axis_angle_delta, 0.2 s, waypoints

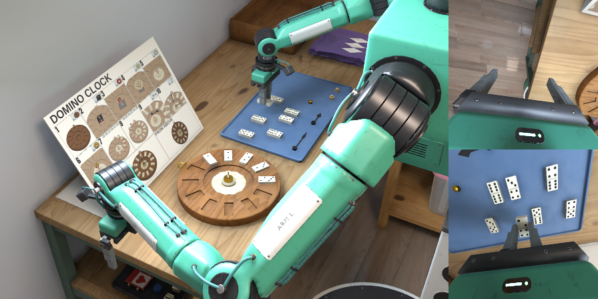R 588 -359 75, 0 0 -100, 5 100 0, 23. L 575 401 122, 0 0 -100, 0 -100 0, 110. Base. Camera -80 1058 1155, 39 -66 -64, -87 -49 -2

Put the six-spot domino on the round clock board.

right position: -1.2 2.5 2.3; rotation: 0.00 0.00 -1.00 12.2; gripper: 1.5
left position: 0.0 0.0 0.0
base: 0.0 0.0 0.0
